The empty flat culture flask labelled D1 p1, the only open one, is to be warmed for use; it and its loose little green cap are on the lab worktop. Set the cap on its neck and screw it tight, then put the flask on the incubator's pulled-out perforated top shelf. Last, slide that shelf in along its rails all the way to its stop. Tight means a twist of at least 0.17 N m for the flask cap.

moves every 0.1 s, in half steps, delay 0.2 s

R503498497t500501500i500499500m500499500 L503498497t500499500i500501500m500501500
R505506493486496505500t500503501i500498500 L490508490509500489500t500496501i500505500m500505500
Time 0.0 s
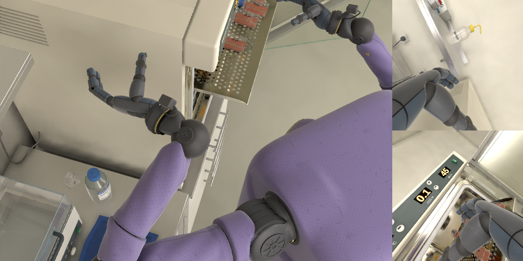C561 R567754479404490475474509596083t517489604i526592607m507592607e664808438 L467699390475484596593467518082t517511604i526408607m507408607e467735299

R508518488466490513500t500511503i500492502m500496501 L470522476519502471500t500495501i500506500m500506500
R508532479441482522500t500507501i500495500m500495500 L443542462533506450500t500486501i500512500m500512500
R510542472421476527500i500495500m500495500 L424558450545508434500t500486501i500512500m500512500
R512550469410472532500t500502499i500492499m500492499 L421568450552508424500t500488500i500512500m500512500
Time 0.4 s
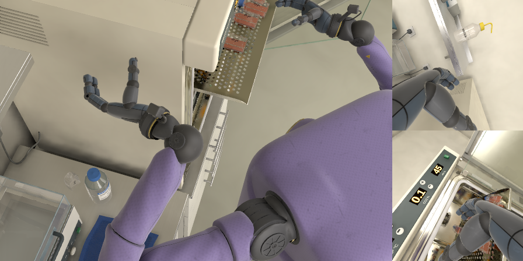C561 R568757477407475472466529589075t517497606i526587607m507587607e664811434 L460704386473476593584447511074t517504606i526415607m507415607e467744294

R514552471407472535500t500502499i500496499m500496499 L431570458555512421500t499500500i500501500m500501500
R518552475404472535500t500504500i500496500m500496500 L440572471560514420500t500490500i500508500m500505500e538598459
R519548479405474533500i500498500 L450568481562516423500t500496500i500505500m500505500
R522546482405476533500t500510501i500492500m500495500e490532430 L458564490565520423500t501487499i500509499
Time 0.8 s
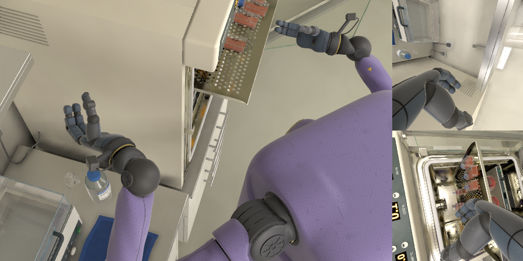C561 R571768471423438485439566544066t517500605i526581606m507581606e664820421 L444719377461458582541412475055t516495606i526424607m507424607e474767285

R523544484407476535500t500501500i500499500m500499500 L466556499568522426500t502476496i500517497m500509499
R525546485405478536500t500507500i500495500m500498500 L470548509568524429500t500502500i500500499m500500499
R525548488405478536500t500497499i500501500 L473542515569524430500i500497500m500497500
R524548491405478536500e511510444 L472534520572524431500
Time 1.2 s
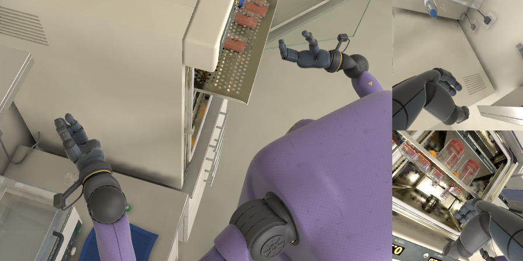C561 R576778469441423524419557485057t517505606i526578607m507578607e663826406 L435732376445448565485429431026t518477605i526435606m507435606e482784284

R523548495405480536500t500496500i500501500m500501500e516506450 L469526523575524433500
R521550497407482538500e498508442 L464520526573522435500
R517554495405482539500e488508437 L458520528575520433500
R510558493405484539500 L448524532575516431500
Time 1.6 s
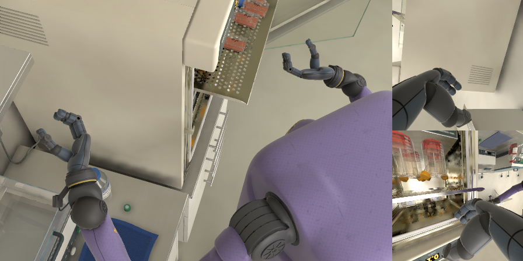C561 R580789469453442566416508447060t517502606i526578607m507578607e664828393 L427738381428450547450491414045t517490606i526429606m507429606e485798293

R506562492405484539500 L441530536573514429500
R499564490405484539500 L436538540569510430500
R489566488404484537500 L435546544562506429500
R475570479405484536500 L436556549552500427500
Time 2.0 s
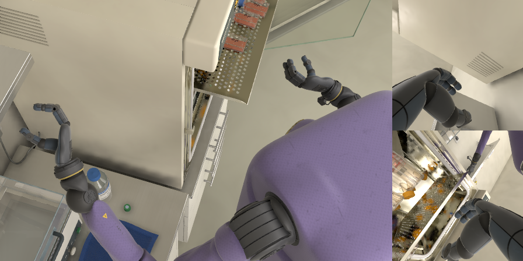C561 R581804469453486587429446454060t517502606i526578607m507578607e663828383 L413746389410471533456562434045t517490606i526429606m507429606e489811317

R463572472405486533500 L436568549542496428500
R449574463406486528500 L440580550534494428500
R441572457411484522500 L447586552527494429500
R433566448417484517500 L457594551518492429500
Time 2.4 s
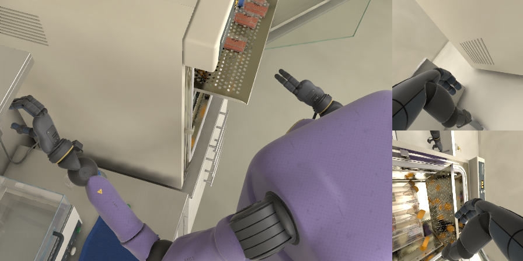C561 R572822463442533574450413499060t517502606i526578607m507578607e664828380 L398762400405513528501592461045t517490606i526429606m507429606e486808328

R426564441422484510500 L470598547510490428500
R423560432426482503500 L483604543503490427500
R425556425432482497500 L494608541496490425500
R429552418439482491500 L506608533490490425500e484468548
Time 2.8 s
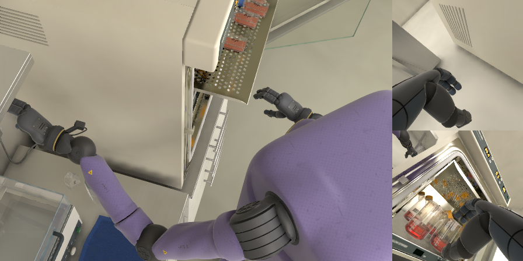C561 R558835451432559543455420539060t517502606i526578607m507578607e664828386 L391782410419552526545584471045t517490606i526429606m507429606e482804334

R434552414444482484500 L520604522485492422500
R443554409450482475500 L538600508480492417500
R451556403454484469500 L555600498475492414500
R465550412463486469500 L558586492475494423500
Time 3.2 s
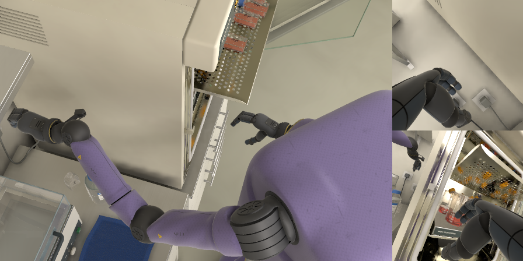C561 R541849430437578499440452564060t517502606i526578607m507578607e657828398 L395810415466593512588536470046t517490606i526429606m507429606e479796347

R474538428471488475500 L551566491478496438500
R485524454482492484500 L534540493486498458500
R496508481493496493500 L517514495
R503498497499498499500
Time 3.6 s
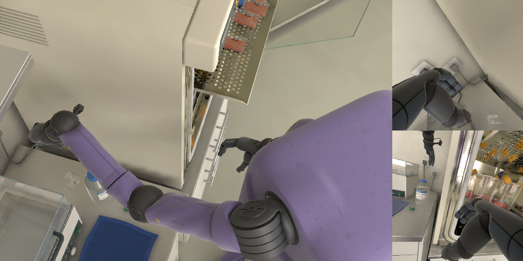C561 R535859414454586476428479566060t517502606i526578607m507578607e648828400 L406826414512599496595488471046t517490606i526429606m507429606e477789356

hold
R503498500 L501496499500500500500
L501496499
L503496500
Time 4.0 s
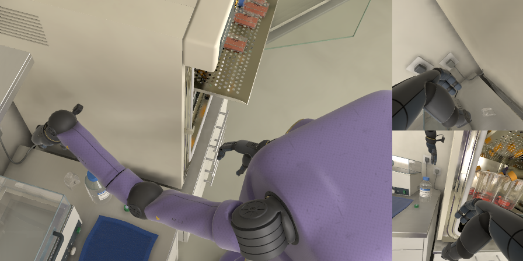C561 R535859413455586475427480565060t517502606i526578607m507578607e648828400 L407826413513599496595486471046t517490606i526429606m507429606e477789356

R503506500e499508499 L504504499e500508503
R504518499e496524490 L504516499e501522504
R503532497e495540483 L504532499e503536506
R501542499e492546480 L504542499e503542506
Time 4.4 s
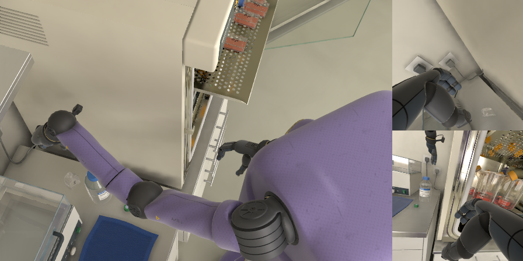C561 R535861413455586475427480565060t517502606i526578607m507578607e648830399 L407828413513599496595486471046t517490606i526429606m507429606e478791357

R503552500e494546481 L503550497e503544506
R504548499e495544486 L503546497e501544504
R503540500e496542490 L504538499e500542503
R503538500e495542491 L504536499e500540503
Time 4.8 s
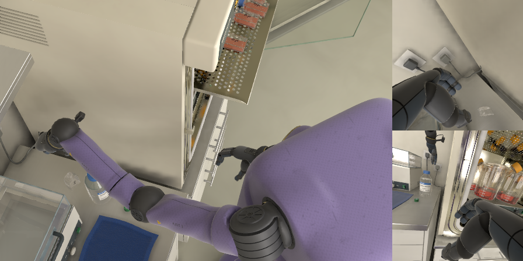C561 R535872413455586475427480565060t517502606i526578607m507578607e647840395 L407839413513599496595486471046t517490606i526429606m507429606e478801357

R503538497e496542493 L504536499e500540506
R503538497e496542493 L504538499e500542506
R503536500e496542493 L503536497e498540504
R503538500e496542493 L503538497e498542504
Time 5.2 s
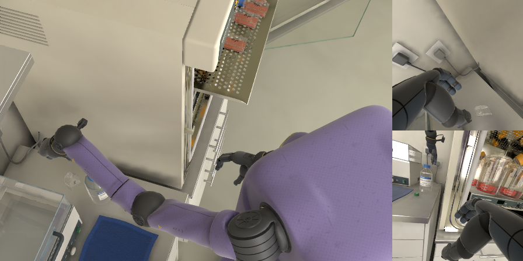C561 R535881413455586475427480565060t517502606i526578607m507578607e646849393 L407848414513599496595486471046t517490606i526429606m507429606e478810358

R501538499e496542493 L504536499e498542504
R503540500e495542491 L504538499e500542506
R504538499e496542490 L503534500e500542506
R504530499e496542490 L503528500e498542504
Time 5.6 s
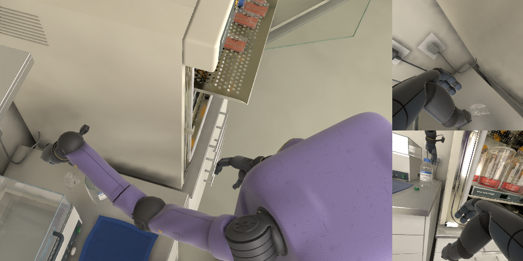C561 R535890413455586475427480565060t517502606i526578607m507578607e646858391 L407857413514599496595486471046t517490606i526429606m507429606e478820358

R501516499e493534490 L504514499e498532504
L503502497
hold
R504498499
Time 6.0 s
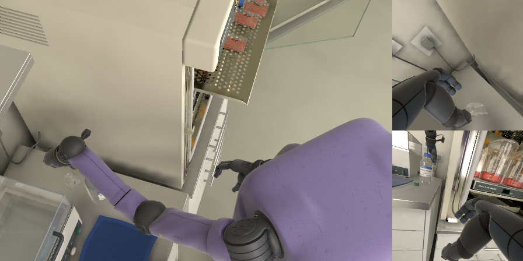C561 R535894413455586475427480565060t517502606i526578607m507578607e645864389 L407861413513599496595486471046t517490606i526429606m507429606e478827358

L504498499
hold
L504502499t500499500i500501500m500501500
L507512496500504500500
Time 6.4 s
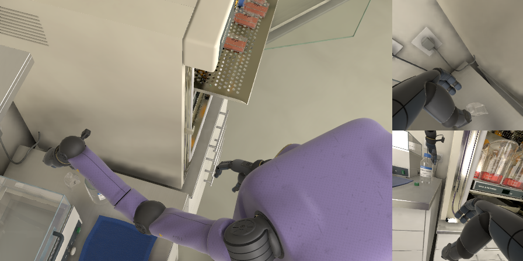C561 R535894413455586475427480565060t517502606i526578607m507578607e645864389 L407861413513599496595486471046t517490606i526429606m507429606e478827358

L509524492500508500500t500497500
L510534490499512501500t500492499i500505500m500502500
L510538490499510501500t500499500i500501500m500501500
L509532495500506500500t500493499i500506499m500503500
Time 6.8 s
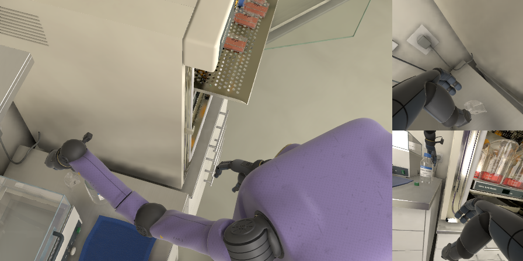C561 R535894413455586475427480565060t517502606i526578607m507578607e645864389 L408866412513599495593486466041t517487606i526430606m507430606e479830356

L504524496t500501500i500502500
L503520497t500495500i500504500m500502500
L504518499t500499500i500502500m500502500
L504514499t500496500i500503500m500501500
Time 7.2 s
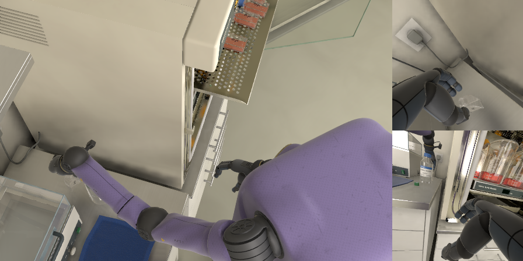C561 R535894413455586475427480565060t517502606i526578607m507578607e645864389 L408873412513599494592486463035t517484605i526434606m507434606e480831355

L504506499t499500500m500502500
Lt500496500i500503500
L503498497t500501500i500501500
Lt500496500i500503500m500501500
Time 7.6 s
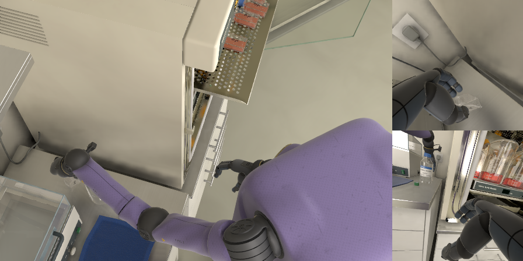C561 R535894413455586475427480565060t517502606i526578607m507578607e645864389 L409875412513599494592486464029t517481605i526436606m507436606e480832355

Lt500499500i500502500m500502500
L503496500t500496500i500504500m500504500
Lt500496500i500504500m500504500
Li500504500m500504500
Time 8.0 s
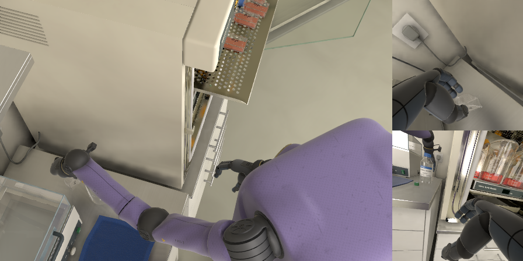C561 R535894413455586475427480565060t517502606i526578607m507578607e645864389 L408876411513599494592486464025t517479605i526438606m507438606e480832355

Lt500497500i500504500m500504500
Lt500497500i500504500m500504500
Lt500502500i500504500m500499500
Li500504500
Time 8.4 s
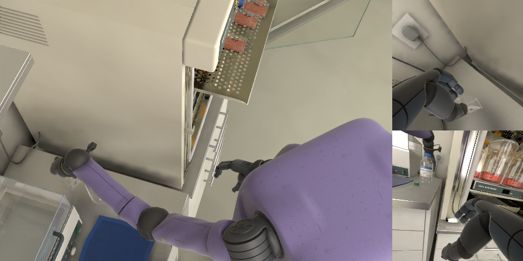C561 R535894413455586475427480565060t517502606i526578607m507578607e645864389 L408876412513599495592486464017t517476606i526443606m507443606e480832355

Li500504500
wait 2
Li500504500
hold
Lt500493499i500504499m500502500
Lt501485496i500509497m500504499
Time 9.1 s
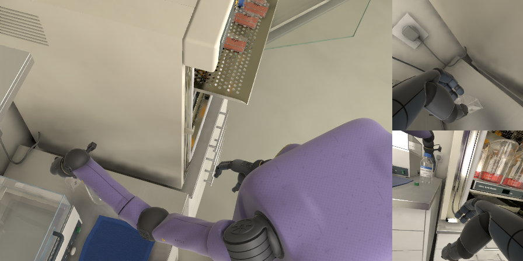C561 R535894413455586475427480565060t517502606i526578607m507578607e645864389 L408876412513599494592486464018t517478606i526444606m507444606e480832355

Lt502479494i500512495m500506498
L503492497t501483494m500506498
L503482497t501486495i500513494m500507497
L501472499t499488496i500512496m500507498
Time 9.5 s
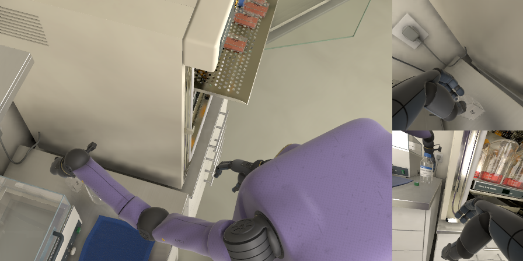C561 R535894413455586475427480565060t517502606i526578607m507578607e645864389 L408875412513599494592486464007t519469604i526447606m507447606e480832355

L503464500501502501500t497492498i500509497m500505499
L504462499t495498499i500503499m500501500
L504462499500500500500
L503466500
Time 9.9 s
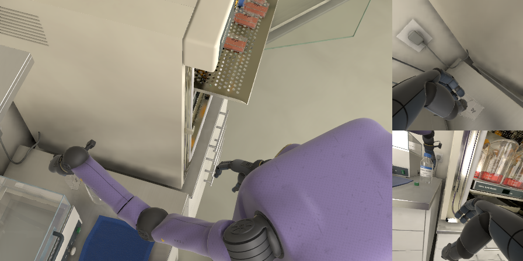C561 R535894413455586475427480565060t517502606i526578607m507578607e645864389 L408869411512599495592486463007t520471605i526449606m507449606e480831355

L503474500t498494499i500505499m500503500
L503484500
hold
L503494497
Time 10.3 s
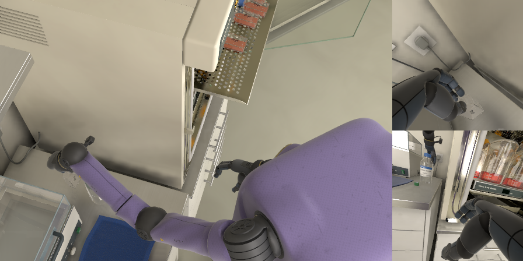C561 R535894413455586475427480565060t517502606i526578607m507578607e645864389 L408865412513599494592486463009t517472605i526448606m507448606e479830355

hold
hold
R503492500 L503490500
R503478500e497482500 L503478500e501480504
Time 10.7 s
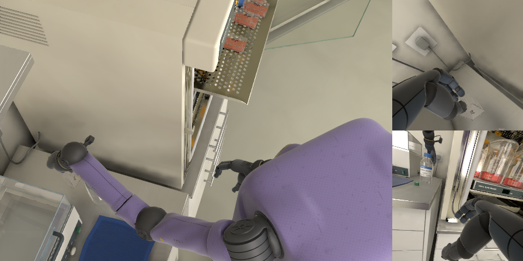C561 R535894413455586475427480565060t517502606i526578607m507578607e645864389 L408864411513599494592486463009t517472605i526448607m507448607e479830355

R503464500e497464500 L504462499e503462503
R501452499e497454500 L504450499e503452503
R503444497e497456500 L504444499e501450504
R501448499e499458501 L503448500e501452504
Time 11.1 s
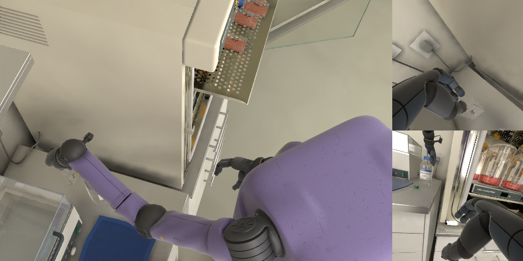C561 R535888413455586475427480565060t517502606i526578607m507578607e645858388 L408857412513599495592486463009t517472605i526448607m507448607e479824355

R503456500e497458503 L504456499e500454503
R503460500e499458501 L504458499e501456501
R504456499e499458501 L503454497e501454504
R503456497e499458501 L504456499e501454504
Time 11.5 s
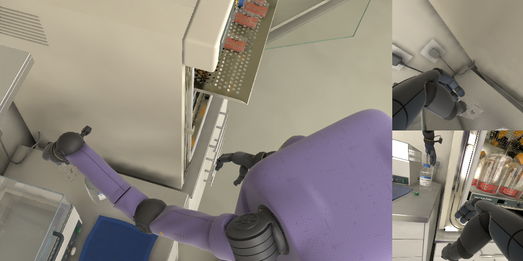C561 R535877414455586475427480565060t517502606i526578607m507578607e645849388 L408848412513599494592486463009t517472605i526448607m507448607e479814356

R501456499e497458503 L503456500e500454503
R501460499e497460503 L503458500e500456503
R503460500e499460501 L504456499e501458504
R504462499e499458501 L504460499e503458503
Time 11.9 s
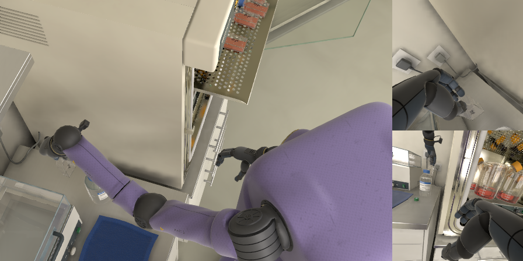C561 R535869413455586475427480565060t517502606i526578607m507578607e645840388 L408839412513599494592486463009t517472605i526448607m507448607e480805356

R504470499e500458503 L504468499e503458503
R503484497e498474504
hold
hold
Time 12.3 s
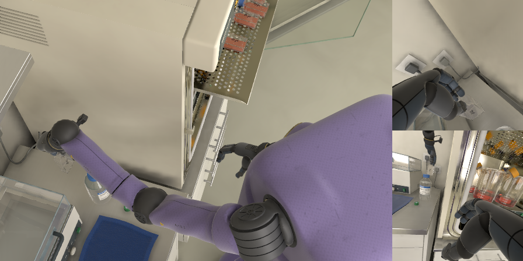C561 R535863413455586475427480565060t517502606i526578607m507578607e645832388 L408833412513599495592486463009t517472605i526448607m507448607e480797356

R503496500
hold
L503492497
L507478496
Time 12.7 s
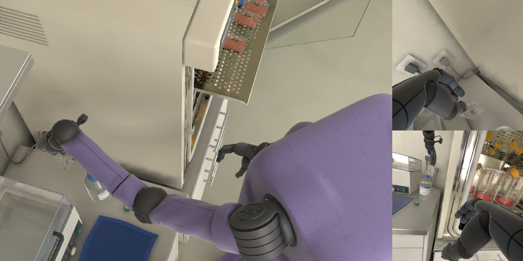C561 R535863413455586475427480565060t517502606i526578607m507578607e645833389 L408833412513599494592486463009t517472605i526448607m507448607e480797356

L514458495
L527442488503502500500
L542436478508504500500
L559446464514506501500t499492498i500506497m500504498
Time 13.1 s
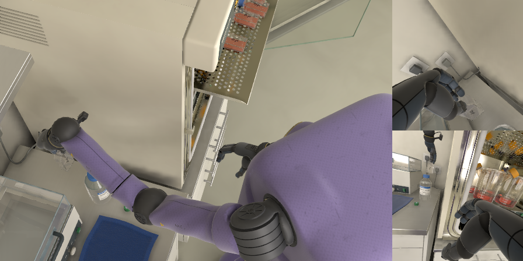C561 R535863413455586475427480565060t517502606i526578607m507578607e645833389 L411826411513599495592487462009t517472605i526448607m507448607e480799354

L574464453520508501500t499490497i500507497
L584476444524512502500t499488496i500508496m500505497
L593478438527514502500t500486496i500509496m500505498
L597482437528514501500t500484494i500510495m500506497
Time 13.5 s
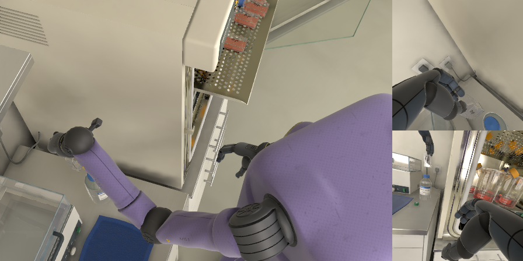C561 R535863413455586475427480565060t517502606i526578607m507578607e645833389 L425818402511599508589494455008t517472605i526449606m507449606e487811342

L598490441527512500500t499483494i500511495
L598498450526510498500m500507497
L599508460526510495500
L597518470523510492500
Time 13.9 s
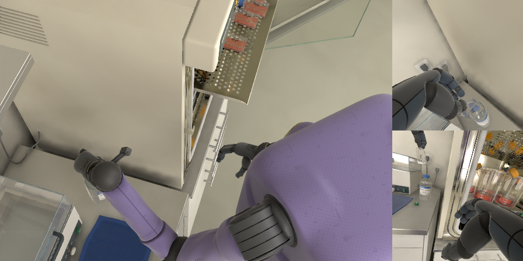C561 R535863413455586475427480565060t517502606i526578607m507578607e645833389 L445816390512596527585504447006t519471605i526449606m507449606e502824329

L594526478520510492500e584528441
L595534488519508491500t497487495i500509496m500505498e574514412
L595544496517506489500t496493498i500505498m500503499e570502399
L596552504517506487500t495495498i500504498e569492401
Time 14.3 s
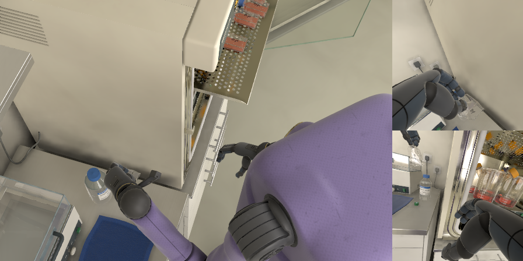C561 R535863413455586475427480565060t517502606i526578607m507578607e645833389 L466822386519589541582508443006t519471605i526449606m507449606e521830315

L595556508517506487500e561482407
L596560509516504485500m500503499e553474413
L596560509515504486500t498493498m500502499e543468420
L596560509515506486500e534466431
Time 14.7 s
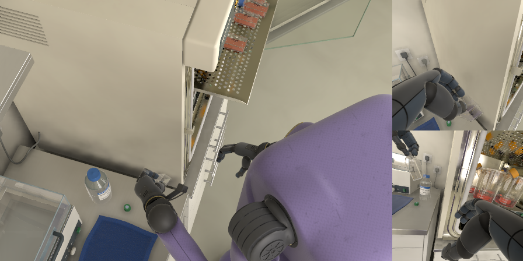C561 R535863413455586475427480565060t517502606i526578607m507578607e645833389 L486834387530581550581507441009t516473605i526449606m507449606e534827295

L595560508517506487500e529468443
L586566510522508491500e513472452
L577578513527514497500e483474461
L562580516528514501500t499492498i500505498m500503499e450482478
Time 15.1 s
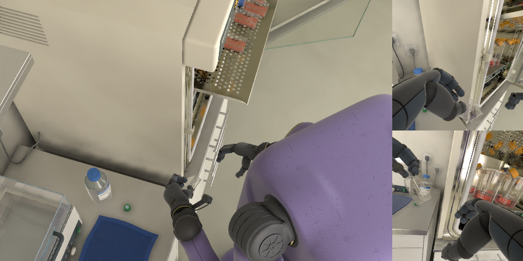C561 R535863413455586475427480565060t517502606i526578607m507578607e645833389 L506848390539571559578508438009t516473605i526448606m507448606e540820283

L547574522524510502500t499490497i500506498
L533558524517506503500
L522536523
R503498500 L513518517
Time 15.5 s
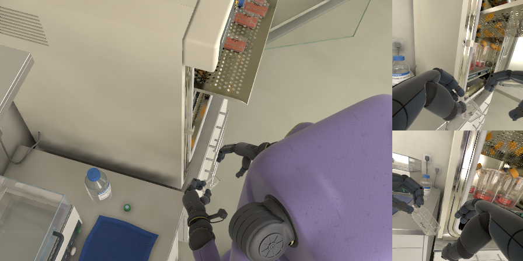C561 R535863413455586475427480565060t517502606i526578607m507578607e645833389 L517864394544561566573519435008t516472605i526448606m507448606e528818282

L508504509t499493498i500505498
hold
hold
hold
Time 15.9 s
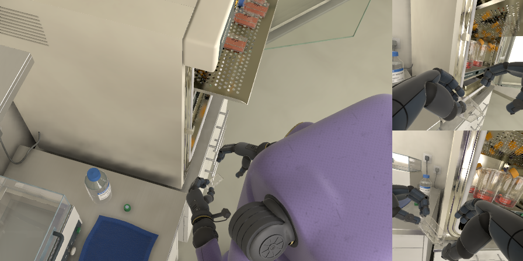C561 R535863413455586475427480565060t517502606i526578607m507578607e645833389 L519866397543560567573520435008t516472605i526448606m507448606e528820284

hold
hold
L504496499
hold
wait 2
